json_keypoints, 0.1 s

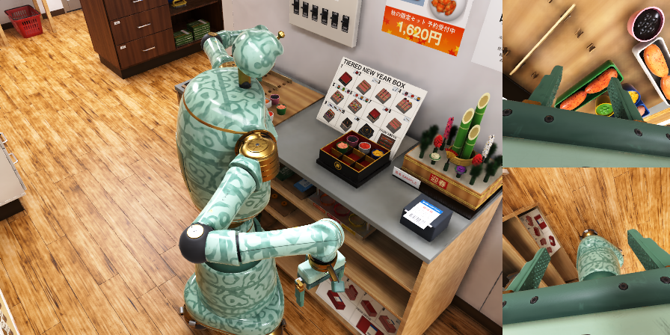R 165 -547 159, 1 0 -100, -94 -34 -1, 110. L 278 709 115, 0 0 -100, -36 -93 0, 65. Base. Camera -94 -1135 1112, 12 75 -65, 98 -19 -4
{"right": {"points": [163.2, -546.9, 279.1, 225.7, -525.0, 159.8, 103.4, -568.9, 158.4]}, "left": {"points": [278.1, 709.9, 234.8, 262.9, 669.9, 115.0, 293.4, 748.8, 114.7]}, "base": [0.0, 0.0, 0.000]}

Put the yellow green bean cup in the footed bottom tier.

{"right": {"points": [163.3, -547.7, 278.7, 225.8, -525.5, 159.4, 103.5, -569.5, 158.0]}, "left": {"points": [278.1, 709.2, 235.3, 263.0, 669.3, 115.5, 293.5, 748.2, 115.2]}, "base": [-10.7, -33.6, 0.083]}
